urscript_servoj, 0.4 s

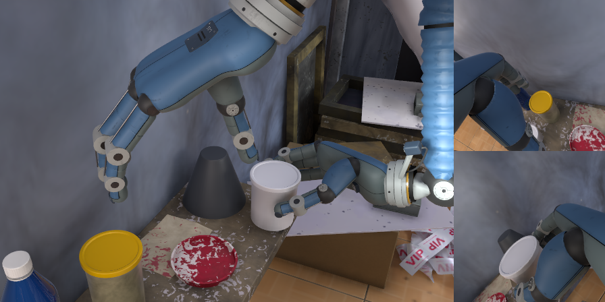R joints 47 32 30 75 -42 88 61, 512 -361 74, 72 61 -34, 65 -76 1, 83, tips 26 21 198, 36 130 200, 6 130 199, -22 127 193. L joints 95 -13 49 93 70 79 -24, 559 -95 295, 4 -5 -100, -76 -65 0, 154, tips 26 17 196, 37 -167 198, 7 -168 200, -22 -169 194. Torso joints 259. Camera 264 382 662, 37 -76 -54, -90 -44 1
servoj([0.8175, 0.5667, 0.5205, 1.3136, -0.7249, 1.5359, 1.0659]) # right
rq_move(118) # right
set_thumb([0.026, 0.021, 0.198]) # right
set_index([0.036, 0.130, 0.200]) # right
set_middle([0.006, 0.130, 0.199]) # right
set_ring([-0.022, 0.127, 0.193]) # right
servoj([1.6598, -0.2345, 0.8605, 1.6183, 1.2133, 1.3705, -0.4191]) # left
rq_move(0) # left
set_thumb([0.026, 0.017, 0.196]) # left
set_index([0.037, -0.167, 0.198]) # left
set_middle([0.007, -0.168, 0.200]) # left
set_ring([-0.022, -0.169, 0.194]) # left
set_torso([0.259])

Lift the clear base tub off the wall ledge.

servoj([0.9265, 0.5898, 0.5153, 1.5196, -0.7116, 1.5873, 0.9481]) # right
rq_move(144) # right
set_thumb([0.031, 0.070, 0.187]) # right
set_index([0.037, 0.099, 0.195]) # right
set_middle([0.008, 0.112, 0.196]) # right
set_ring([-0.021, 0.119, 0.192]) # right
servoj([1.5793, -0.2709, 0.9063, 1.5167, 1.1825, 1.4232, -0.4651]) # left
